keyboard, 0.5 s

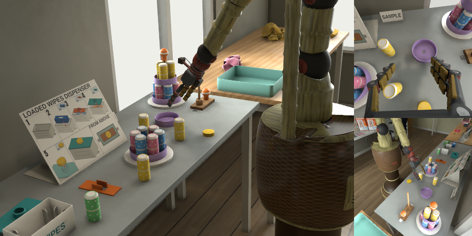R -36 748 1948, -48 82 33, 57 0 82, 93. Camera 901, -2 39 92, 100 5 0

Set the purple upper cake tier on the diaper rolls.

> d1 f33 w54 i1 j1 z39
